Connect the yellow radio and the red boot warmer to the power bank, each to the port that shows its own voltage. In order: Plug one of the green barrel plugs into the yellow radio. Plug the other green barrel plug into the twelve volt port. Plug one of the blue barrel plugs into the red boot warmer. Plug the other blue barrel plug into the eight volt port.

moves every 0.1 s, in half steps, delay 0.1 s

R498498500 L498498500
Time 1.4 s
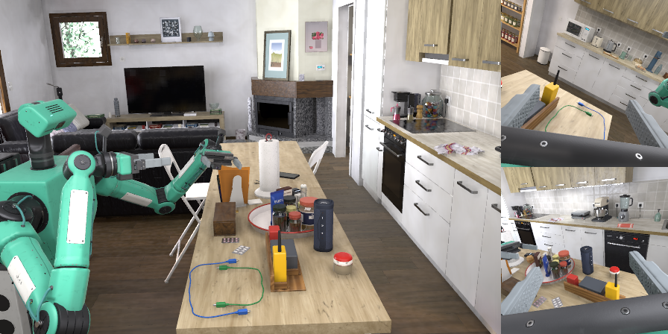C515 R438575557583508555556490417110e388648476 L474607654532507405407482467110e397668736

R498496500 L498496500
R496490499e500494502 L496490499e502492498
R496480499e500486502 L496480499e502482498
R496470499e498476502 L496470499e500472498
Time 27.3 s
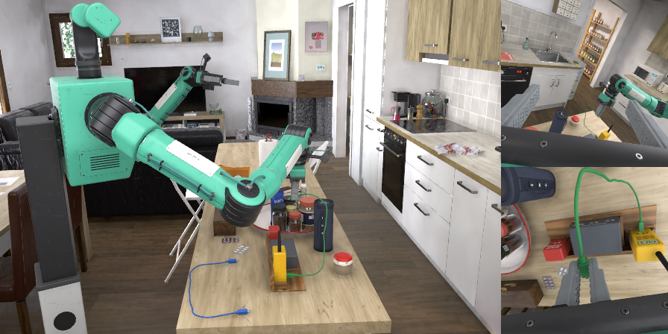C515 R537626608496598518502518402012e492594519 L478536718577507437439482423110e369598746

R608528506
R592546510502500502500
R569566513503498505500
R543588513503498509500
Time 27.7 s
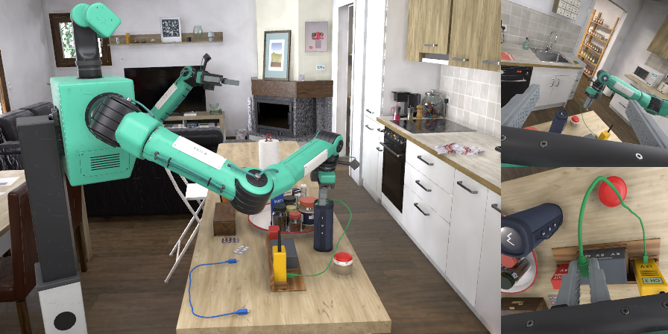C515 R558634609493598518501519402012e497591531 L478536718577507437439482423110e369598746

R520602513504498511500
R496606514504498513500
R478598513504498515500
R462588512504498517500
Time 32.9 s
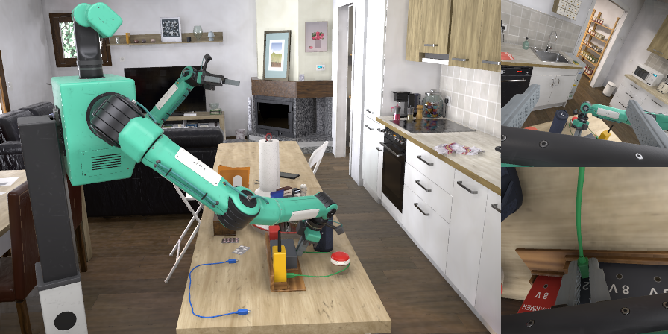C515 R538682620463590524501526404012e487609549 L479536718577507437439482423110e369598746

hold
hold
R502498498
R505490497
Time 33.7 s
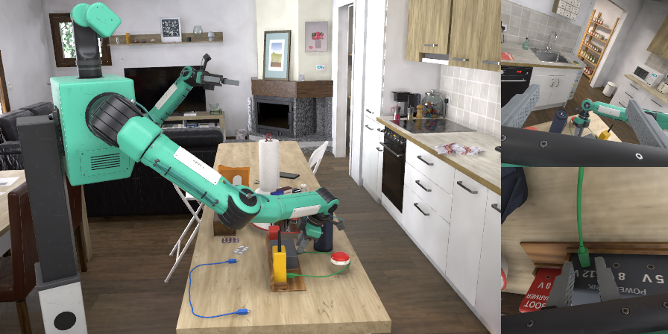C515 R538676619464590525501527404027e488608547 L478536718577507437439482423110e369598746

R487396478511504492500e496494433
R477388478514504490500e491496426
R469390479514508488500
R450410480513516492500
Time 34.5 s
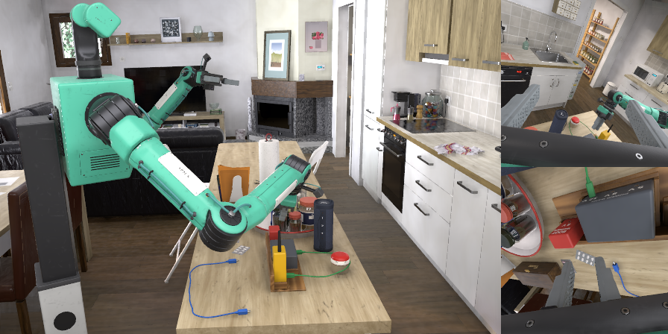C515 R520643612483587546483543411027e479608513 L478536718577507437439482423110e369598746

R383512484516548504500e409528421
R385522485514548502500e404526427
R389526483514546500500e400524436
R401526485512540500500
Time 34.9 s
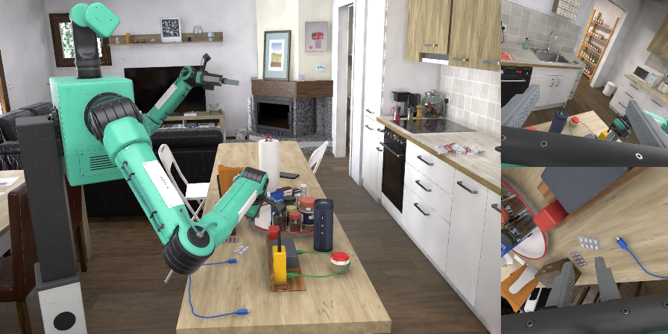C515 R497646609501582557454551427027e460613495 L478536718577507437439482423110e369598746

R415524485510534500500
R439518491508526499500
R460512494504516499500
R480506497
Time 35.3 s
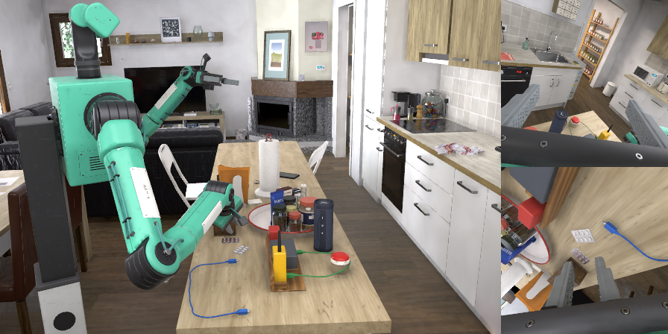C515 R481651606515578561440556443027e441618487 L478536718577507437439482423110e369598746

R494502497500502500500
hold
hold
hold
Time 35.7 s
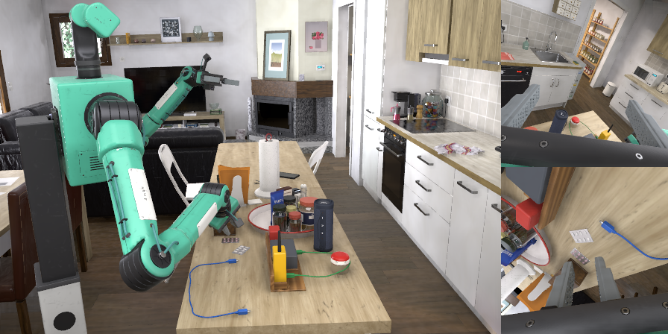C515 R480651606516578561439556444027e437619486 L478536718577507437439482423110e369598746

hold
R496498499
R493496503502498502500
R489496506505498505500e508496499
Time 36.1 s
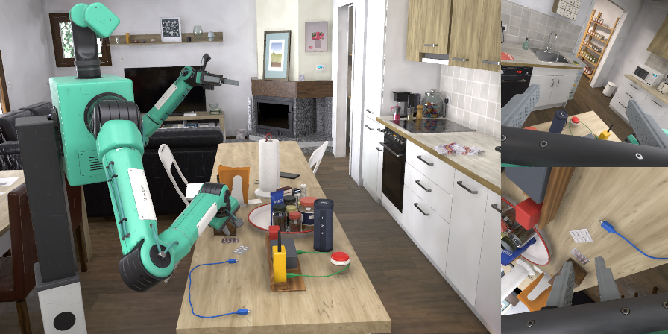C515 R479651606516578561439556444027e437619486 L478536718577507437439482423110e369598746

R484494512509496507500e510492498
R475490516513494510500e510492498
R468486521514492512500e513490496
R462482523518490517500e517488494
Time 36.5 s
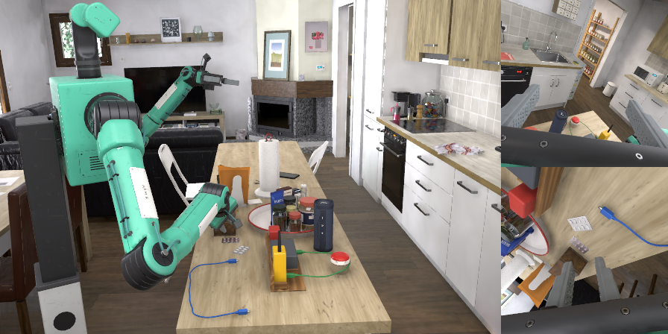C515 R475650609509574567437556446027e439617486 L478536718577507437439482423110e369598746

R460478524521490521500e519484493
R458472526525492524500e522482491
R458466526526494526500e524480489
R458462524528498531500e524478489
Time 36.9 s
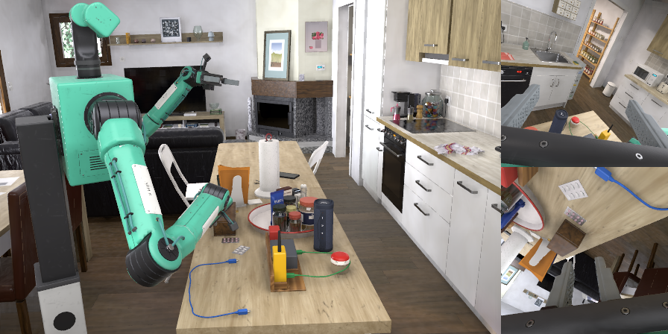C515 R467645615494563578432554451027e442614484 L478536718577507437439482423110e369598746

R464458521527500534500e524474487
R473454518527504536500e526472488
R484452514527510538500e526470488
R495454509526516540500e526468486
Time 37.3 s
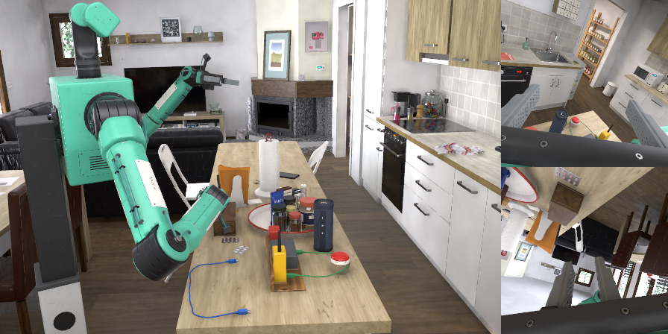C515 R461636620483544588418544462027e447609482 L478536718577507437439482423110e369598746

R509458505524522542500e526466486
R524468500520526543500e524466487
R539478494513532545500e522466487
R550490487509538546500e520464487
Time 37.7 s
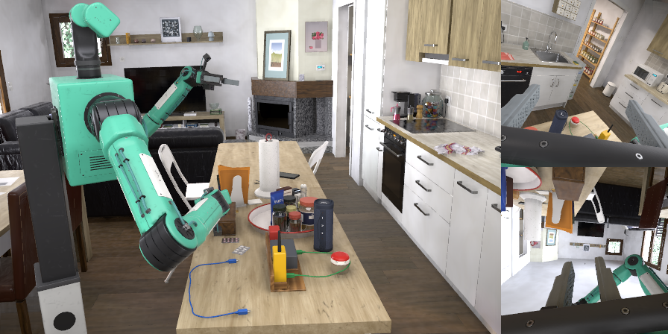C515 R465629621489524596404521484027e452601478 L478536718577507437439482423110e369598746

R560504479503542545500e518464487
R570522468497546544500
R573538457489550543500e518460487
R574554442484552540500e518456487
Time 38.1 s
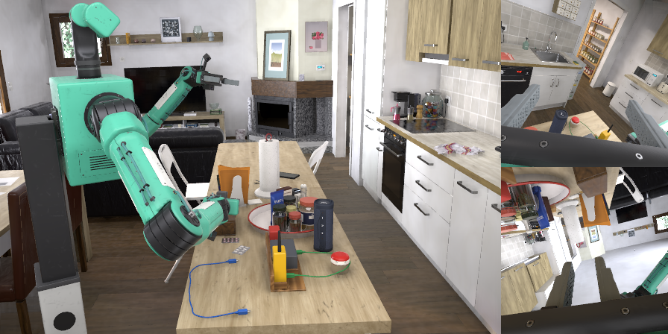C515 R479631616513524596402489516027e456593475 L478536718577507437439482423110e369598746

R570572428476554541500e517456484
R561578416474552539500
R547580406470548536500
R536582396466548535500
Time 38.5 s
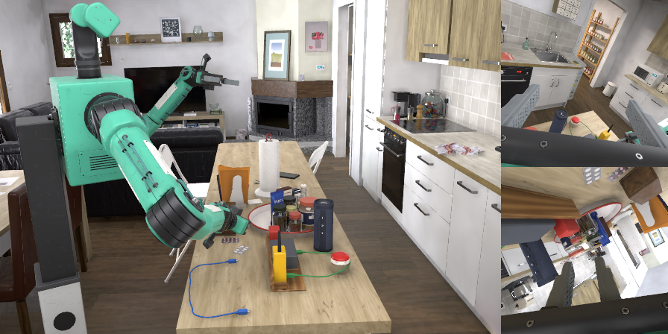C515 R493646600537546581421470553027e459585472 L478536718577507437439482423110e369598746

R523582388462546535500
R509576386461542532500
R495568386463536531500
R485560388463532531500
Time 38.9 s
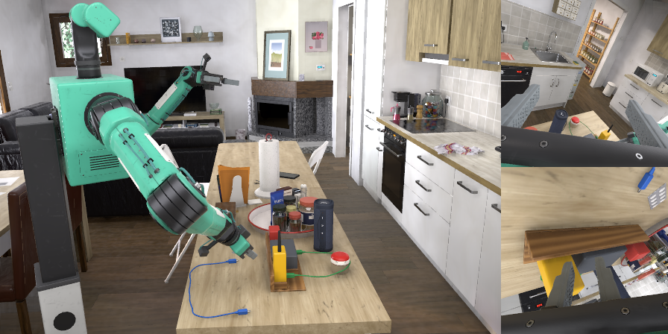C515 R497663576544574551451472582027e460576469 L478536718577507437439482423110e369598746

R478550391465530529500
R473540401468528527500
R471530415470522524500
R469522424475518520500
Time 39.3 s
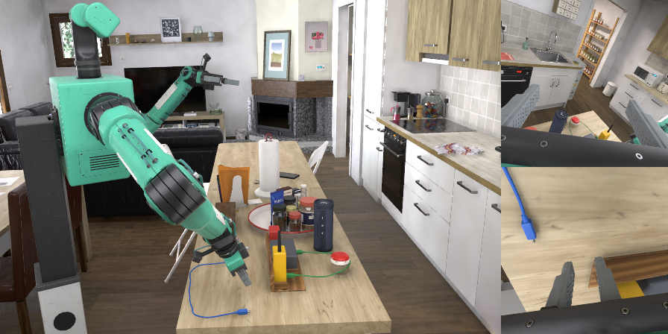C515 R492673554534591522475486596027e460570467 L478536718577507437439482423110e369598746

R471516437479516517500
R473510449483512516500
R479506462486508512500
R487502476491506507500
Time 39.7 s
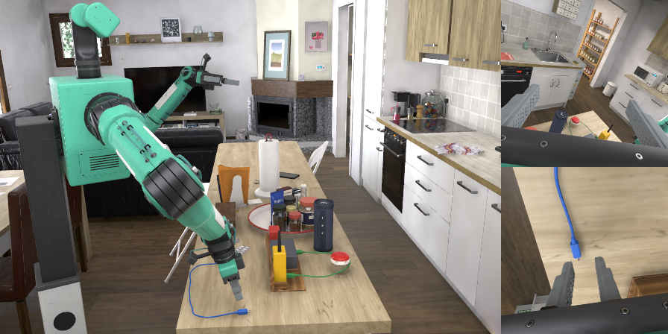C515 R487676541524597506486497599027e460566465 L478536718577507437439482423110e369598746

R494500489
R496500497
hold
hold
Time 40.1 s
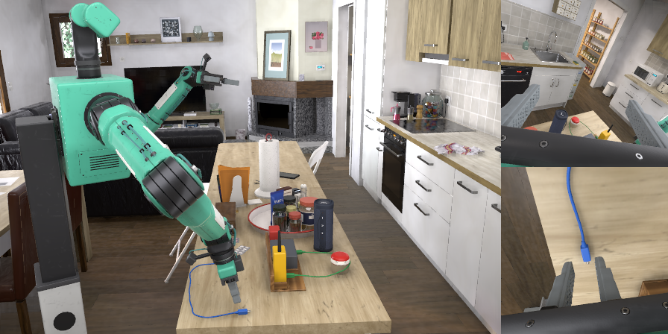C515 R486676539522597503488500599027e460566465 L478536718577507437439482423110e369598746

hold
hold
hold
R498498502
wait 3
R502508500
R506520501e509516509
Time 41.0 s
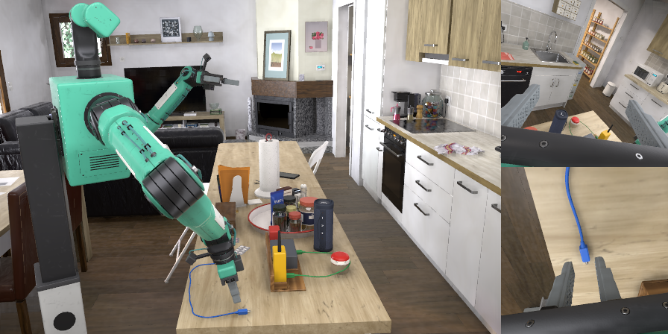C515 R486676539522597503488500599027e460566465 L478536718577507437439482423110e369598746

R510534502
R514542500500502500500
R510544500
R506536501
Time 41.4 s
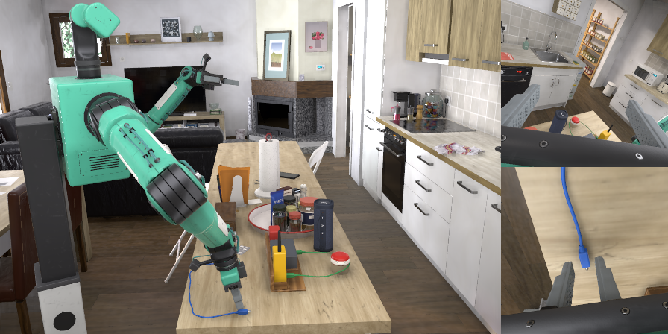C515 R488683540522597503488500599027e461571467 L478536718577507437439482423110e369598746

R500522500
R498512500
hold
hold
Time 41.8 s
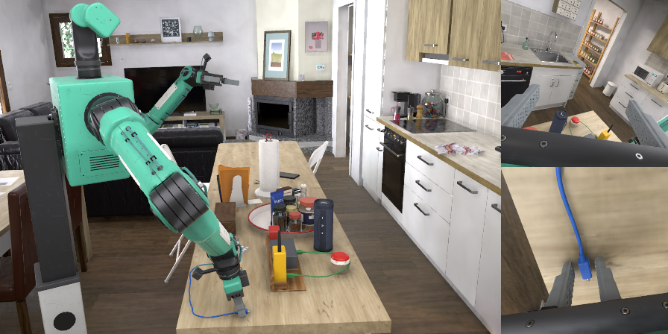C515 R489689540522597503488500599027e461575469 L478536718577507437439482423110e369598746

R498500500500500500473
hold
hold
hold
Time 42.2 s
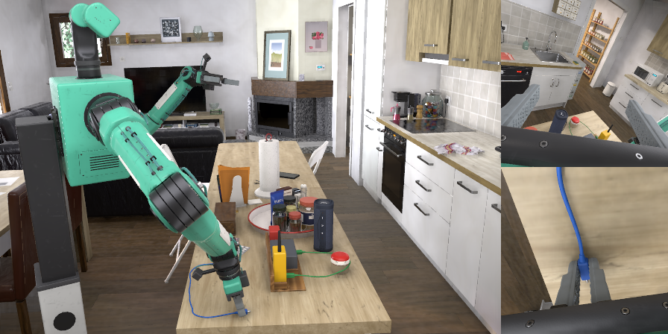C515 R489689540522597502488500599012e461575469 L478536718577507437439482423110e369598746

hold
hold
R497492504
R497480510500496500500
R497458520500490500500
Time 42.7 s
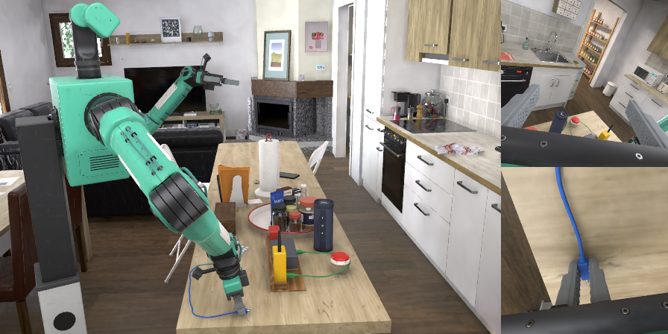C515 R489688540522597503488500599012e461575469 L478536718577507437439482423110e369598746

R497436534500482502500
R496418550499476504500
R496406564497470504500
R497406574497464504500
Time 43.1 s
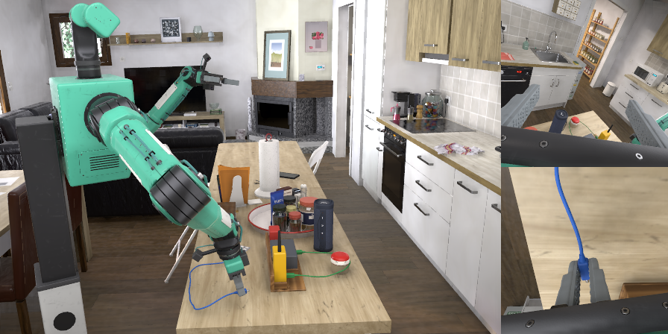C515 R489674549520598505474500597012e462571468 L478536718577507437439482423110e369598746

R502414581499458504500
R510424591500454502500
R515434599500450500500e545538549
R520442606502446498500e553540563
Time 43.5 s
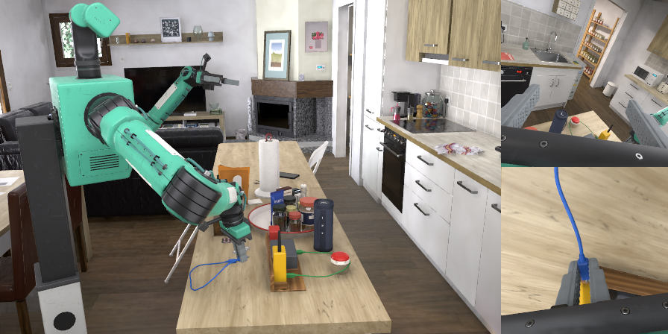C515 R490657567515598510446500584012e468573473 L478536718577507437439482423110e369598746

R526450609503444496500
R530458608501444494500
R535466602501442492500
R546478596502440490500
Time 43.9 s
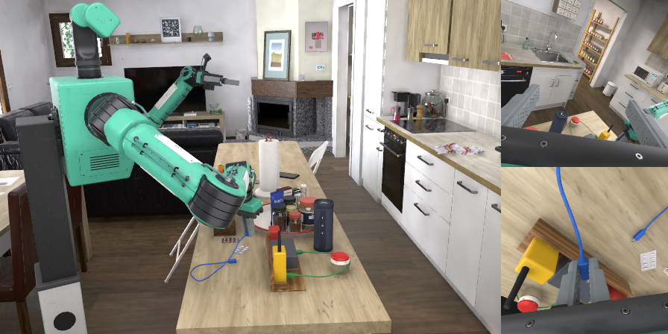C515 R497647590512598516417501555012e479581487 L478536718577507437439482423110e369598746

R553490589502440488500
R560498586502438486500
R563502580502438484500
R563508576503438482500
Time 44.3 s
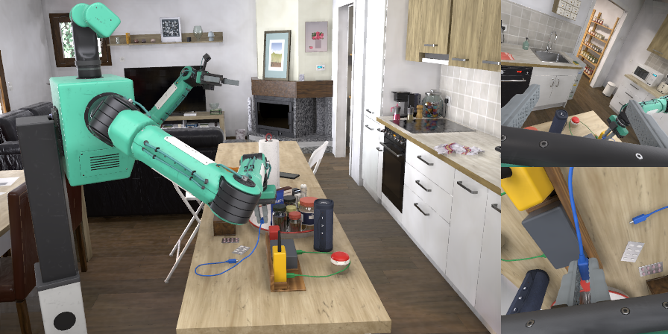C515 R509646609511597522401508513012e488586503 L478536718577507437439482423110e369598746

R560512572504438484500
R553518561504438486500e526498557
R547524550504438486500
R542530541504438488500
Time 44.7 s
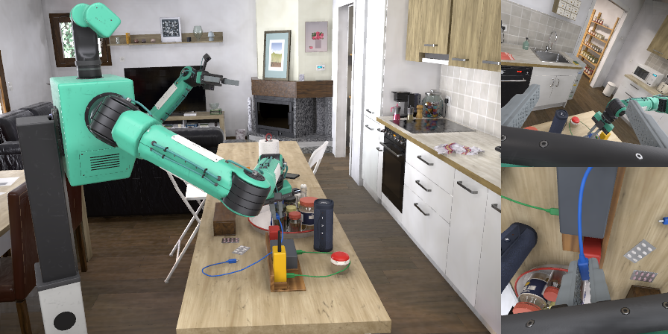C515 R521649623508595529407518469012e494587516 L478536718577507437439482423110e369598746

R541534537503436490500
R540536532503436490500
R538538532505438491500
R530544531505438491500
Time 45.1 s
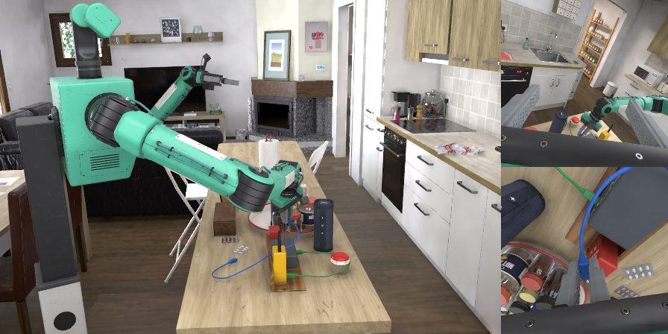C515 R530657631499594533431524431012e497588526 L478536718577507437439482423110e369598746

R522552528507438493500
R513556522507444493500
R506560517507448495500
R498556512507454495500
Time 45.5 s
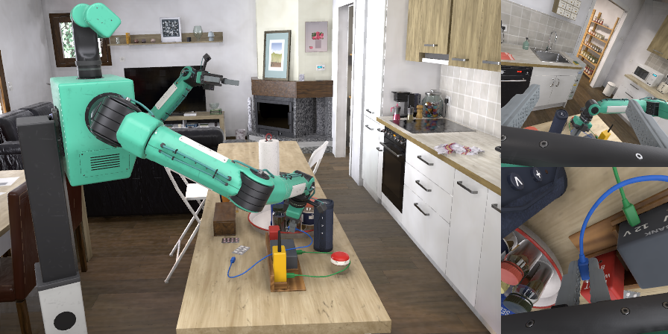C515 R535668637488593535467530410012e497592537 L478536718577507437439482423110e369598746

R495554509507460497500
R493548507504468499500
R491540505502474498500
R491526503502480498500
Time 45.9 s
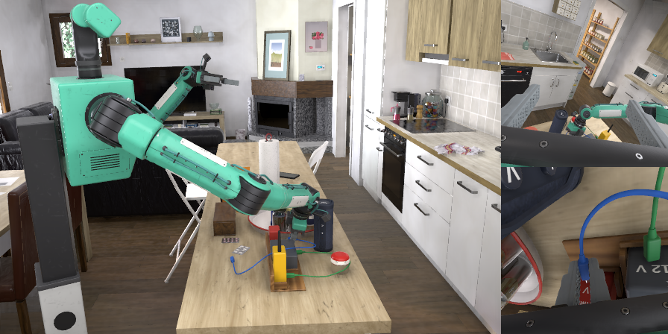C515 R534680639479592534493534406012e495598547 L478536718577507437439482423110e369598746

R494516501502488498500
R496506499500494500500
hold
hold
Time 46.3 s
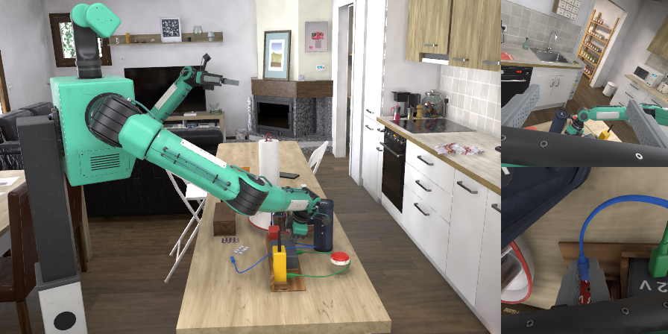C515 R533683640477591533501534406012e494600550 L478536718577507437439482423110e369598746

hold
hold
R499498496
R499498494
hold
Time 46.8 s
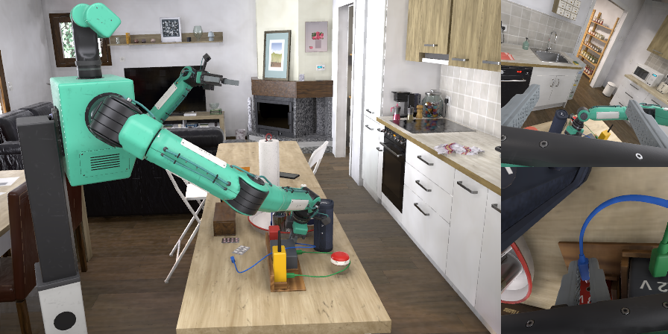C515 R533683640477592533501534406012e494600551 L478536718577507437439482423110e369598746

hold
R498496498
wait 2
R494498499500502500500
R488498500
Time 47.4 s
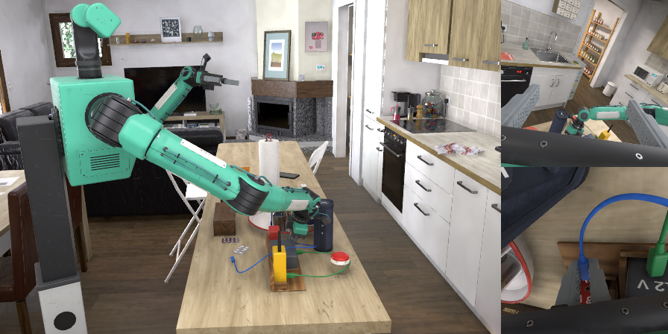C515 R533683639477592533501534406012e494600550 L478536718577507437439482423110e369598746

R480498501e500496498
R478498501500502498500
R478496501
R476498496
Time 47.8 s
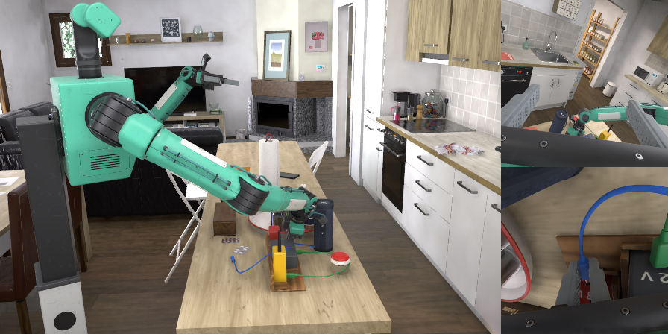C515 R530683640478592533499534406012e494599548 L478536718577507437439482423110e369598746

R476498498502500502500
R472498498
R470498497
R470498499
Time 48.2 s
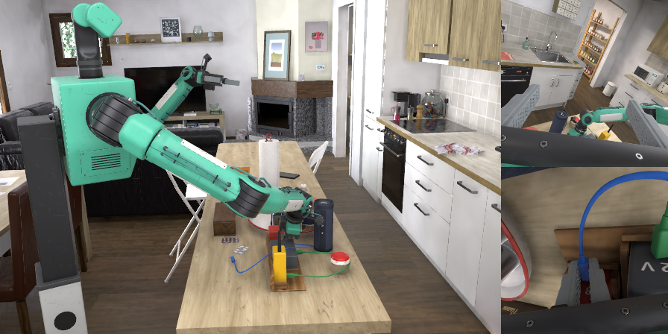C515 R528683640479592534498535406012e494600545 L479536718577507437439482423110e369598746

R476498498
hold
hold
hold
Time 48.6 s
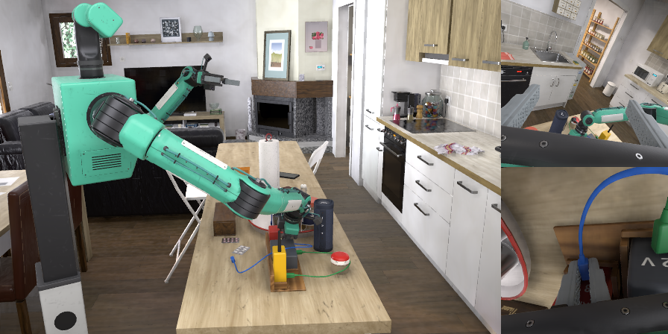C515 R527683640480592534499535406012e494600544 L479536718577507437439482423110e369598746

R490498498
R500498498
R502498498
R502498498
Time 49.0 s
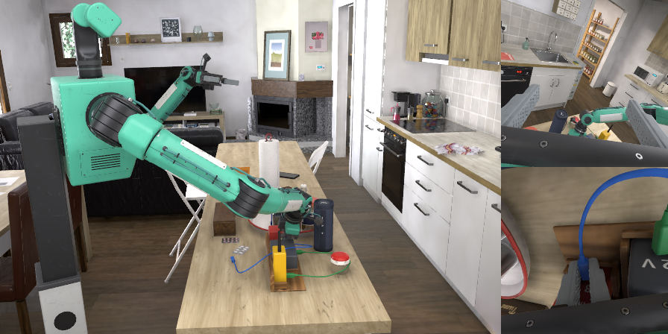C515 R527683640478592534499534406012e494600545 L478536718577507437439482423110e368598746

hold
hold
hold
R500496498
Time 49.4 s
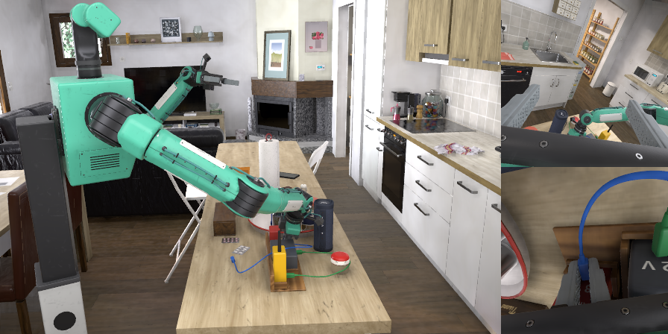C515 R527683640477591534499534406012e494600547 L478536718577507437439482423110e369598746

hold
R496496497
R486496498
R484498498
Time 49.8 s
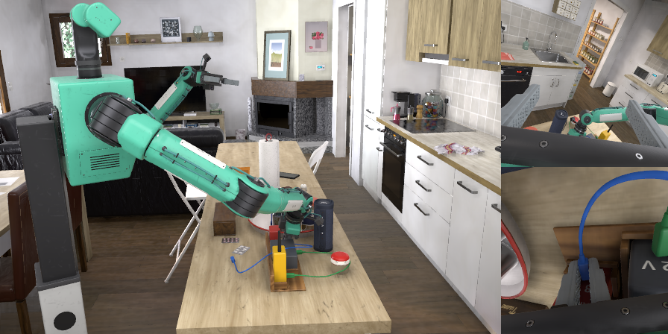C515 R527683640478591534499534406012e494600546 L478536718577507437439482423110e369598746

R492498497
R496498497500498502515
hold
hold
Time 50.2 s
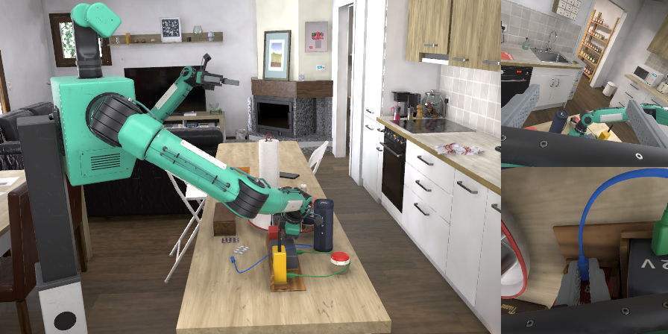C515 R527683640478592534499534406022e494600546 L478536718577507437439482423110e369598746

hold
R501496496
R503488494
R506470489498504500500
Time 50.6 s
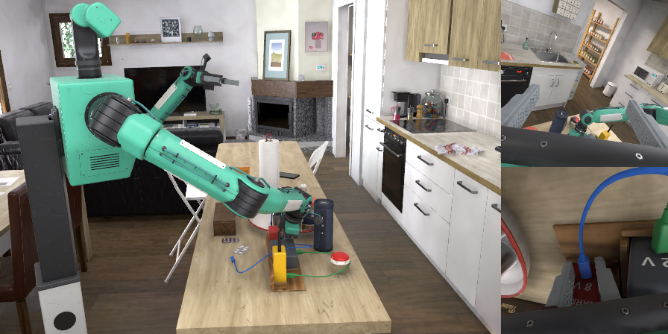C515 R527682640478592534499534406027e494600546 L478536718577507437439482423110e369598746

R510446485498512502500
R513428478495520503500e519464470
R506414473493532507500
R491416466491544509500
